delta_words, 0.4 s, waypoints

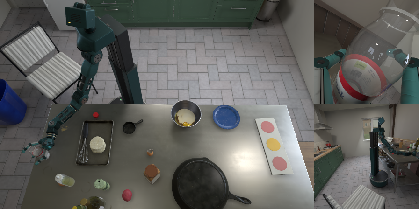R -851 1333 341, -65 2 -76, -76 2 65, 109, tips 0 -62 153, 55 32 153, -55 32 153. Base. Camera 2306, -2 88 48, 100 2 0

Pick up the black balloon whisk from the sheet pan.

R right 16 up 1 away 19 open 5t500497500i502501500m498501500 B500500500
